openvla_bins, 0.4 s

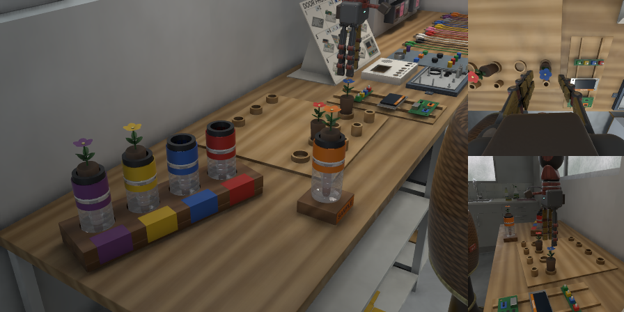R 324 -253 1415, 3 88 47, 53 -41 74, 58. Base. Camera 614, -3 -88 -47

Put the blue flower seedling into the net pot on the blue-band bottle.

129 137 132 128 128 128 111 128 128 128
